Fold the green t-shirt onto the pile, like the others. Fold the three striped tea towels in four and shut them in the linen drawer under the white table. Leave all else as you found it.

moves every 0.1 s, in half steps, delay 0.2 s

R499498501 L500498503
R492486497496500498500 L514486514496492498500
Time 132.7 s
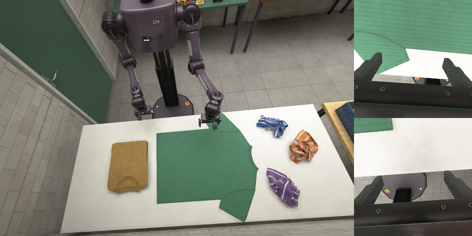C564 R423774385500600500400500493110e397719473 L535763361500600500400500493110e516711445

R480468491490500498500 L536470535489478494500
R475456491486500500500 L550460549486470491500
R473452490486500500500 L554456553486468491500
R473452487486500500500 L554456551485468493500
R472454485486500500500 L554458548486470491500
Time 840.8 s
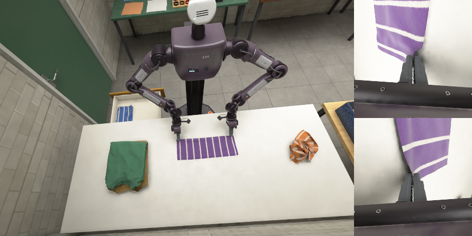C564 R481802348503574433503433426003e408728427 L578802354504574433496567574002e640711428

R498496504500500500512 L498498504500500500512
R498496507 L498496507
R498496507 L498496507
R500496508 L500496508500502500500
R501494516 L498496516
R500494523 L500494523
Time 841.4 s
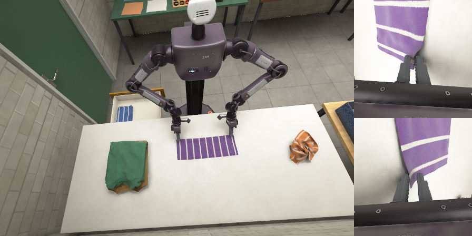C564 R480801348503574433503433426015e408727427 L578801355503574433496567574014e640710428

R498494527 L499494525
R498490527501500501508 L498490527501500499508
R497472520507500502500 L498472518507500499500
R500454511514500500516 L497452511513500502508
R501446507516500499500 L498444507516498502500
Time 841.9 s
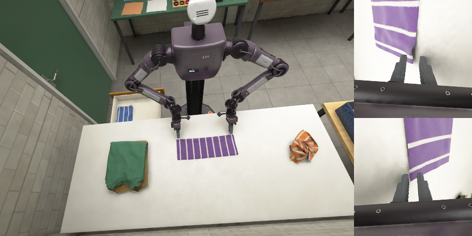C564 R480799355503575434504434425015e407726429 L578799361503575434497566575022e641709430

R500448508514500500500 L500448508514500500500
R497468508 L501466507508500500500
R498488504503500500500
hold
hold
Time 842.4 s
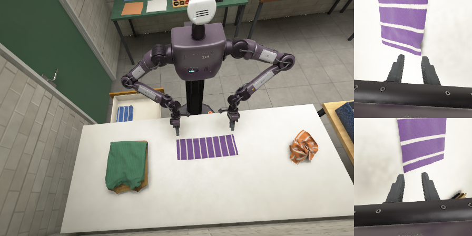C564 R480788356503582442504442418031e402721431 L578787362503582443496557582030e646699432

hold
hold
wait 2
R520496498504512496503 L508490500503488506503
R538490491509522489505 L520482498505476514506
R545486490510526487500 L526478498505472517500
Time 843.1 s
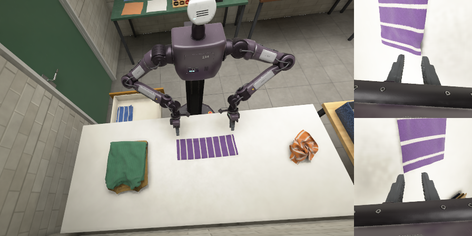C564 R480787356502582443503443418031e403721432 L578787362503582443495557582030e646699432

R544488494512526489508 L526478498507472516508
R544488491512526489500 L523478498507472516500
R543490490510526487503 L523478498507472516503
R543488490510526487500 L523478498507472516500
R544488491510526487503 L523480498505472514503
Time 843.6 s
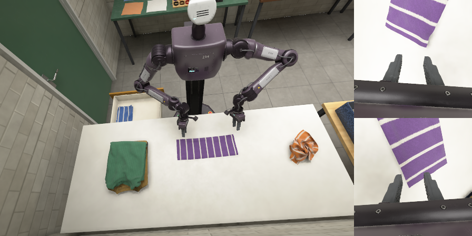C564 R492785353499587451478452415039e419737434 L584782361504585448467550580038e647694433

R544488491510526487500 L523480498505472514500
R544488491510526487503 L523478498505472517503
R544488491510524487500 L523478498505472517500
R541488494510522487500 L520478498505474514500
R524492496507514493500 L510486499504484507500
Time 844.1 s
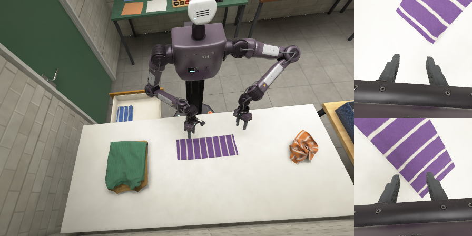C564 R506782350499592462450466420048e437746429 L592776360504589455437537569047e648689434

Re523508503 L501496501503494503500
Re517506512
Re515504510
Re517504506
R499498501e518504505
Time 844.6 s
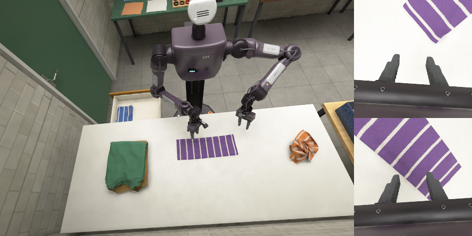C564 R511780349500594466442472424048e446749428 L594774360503591458429532563047e649688434

Re520504503
R499500501500502500503e523504500 L499498501499500499503
R511496500503508497500e535506496 L503492500500492503500
R528490495507518490504e554506490 L513484499504482510504
R534494492509526489500e553502486 L517484498504474516500
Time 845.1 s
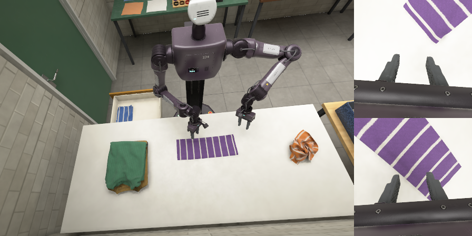C564 R511780349500594465441472424048e450750429 L594774359503590457429532563047e649688434

R527502493507530490500 L514492500503472514500
R520506495506532492500 L510496502500474511500
R516508496506532492504 L508496503500474511504
R514508495506532492500 L507496504498472513500
R516508496506532492500 L508496503498472513500
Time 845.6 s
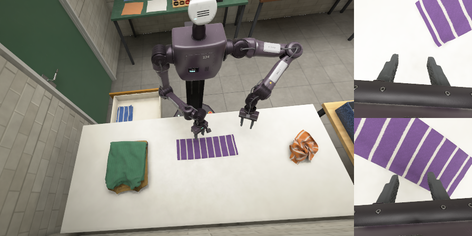C564 R519781346500596472420483442056e460750426 L598771359502592460412521543055e649685436

R518508496506532492500 L510496504500474511500
R517508495506532492503 L510496502500472511503
R517508495506532492500 L510496502500472511500
R517508495504532493500 L510496502500474511500
R518506496504532493500 L508496503498474513500
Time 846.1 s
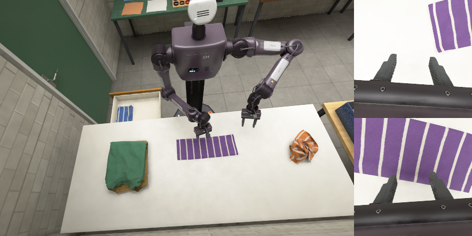C564 R524783345500598479405493469059e465750422 L601771359502592460402510517058e650682438

R517506498506532492500 L508496503498472513500
R511504497504524493500 L506498503498480507500
L501498501500492503500
hold
hold
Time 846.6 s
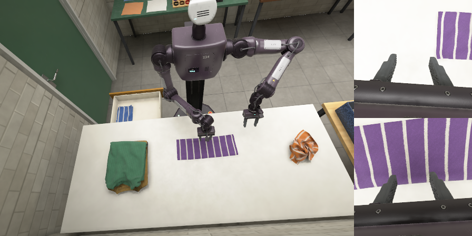C564 R529785343501599483400500495059e469749419 L604770359502591460400500495058e650679440

hold
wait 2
R497500503
hold
hold
R499502499
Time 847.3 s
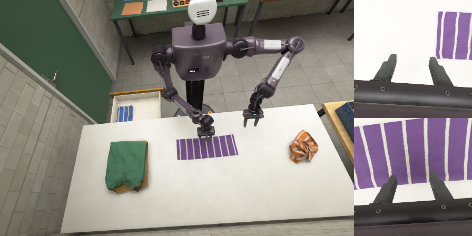C564 R528785343501599483400500495059e469749419 L604770359502592460400500495058e650679440

R503518489501500499500
R509536478503500500500
R512542472503500500500
R512542472504500499500
R508544479506500500500
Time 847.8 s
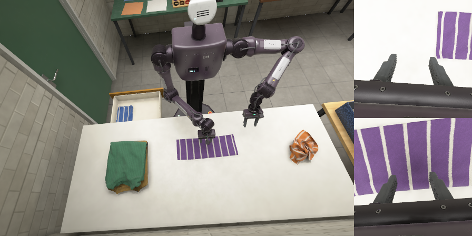C564 R530791339500599485400500495059e471748417 L604770359502592460400500495058e650680440

R502544487506500500500
R500530494504500499500
R500518500504500499500
R499512501
R497510503
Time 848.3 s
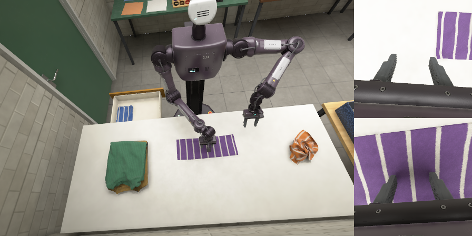C564 R532802335501599490400500495059e475746412 L604770359502592460400500495058e650679440

R499506501500500500500
hold
R499498501
hold
hold
R499502501
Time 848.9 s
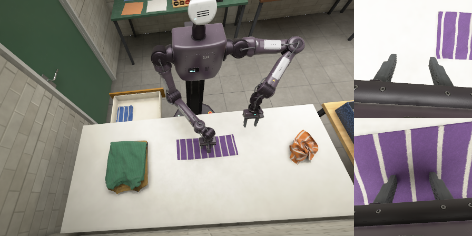C564 R532804335501600491400500495059e476746411 L604770359502592460400500495058e650679440

R499506501
R499506501
R497508503
hold
hold
hold
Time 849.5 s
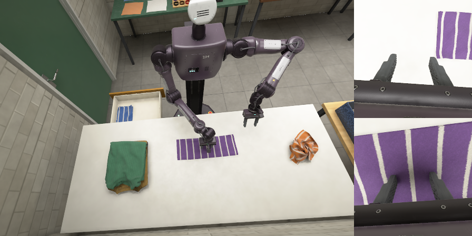C564 R532805335500600491400500495059e476745411 L604770359502592460400500495058e650680440

R497506503
hold
R497506503500500500492
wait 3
R497508503
R497508503500500500497
R497506503
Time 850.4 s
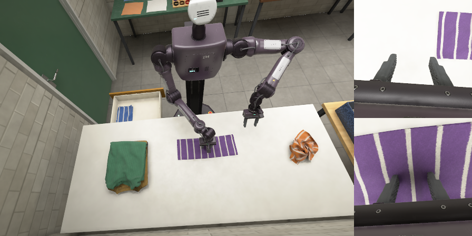C564 R532805335500600491400500495051e476746411 L604770359502592460400500495058e650680440

hold
R497506503500500500492
R497508503
hold
hold
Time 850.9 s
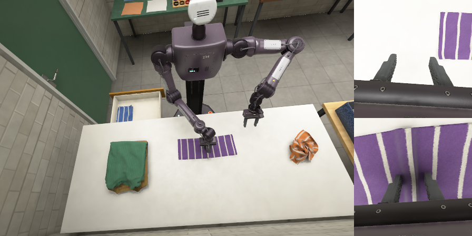C564 R532805335500600491400500495040e476745411 L604770359502592460400500495058e650680440

R497506503500500500492
hold
R496506504500500500497
hold
R496508504500500500492
hold
